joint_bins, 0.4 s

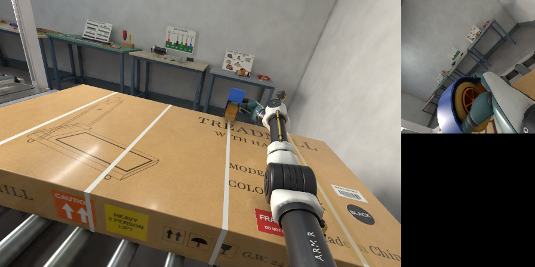R joints 91 56 30 73 -43 40, 668 -743 152, 92 39 -3, 38 -92 -9, 96, tips 17 -22 118, 24 111 119, 7 114 120, -10 120 114, -28 112 97. Torso joints 130. Base. Head -42 16. Camera 207 -67 383, 61 -64 -47, -64 -74 19

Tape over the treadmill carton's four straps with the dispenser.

137 132 117 140 110 110 255 129 127 128 128 128 128 127 127 128 127 127 128 128 128 128 128 128 128 128 128 128
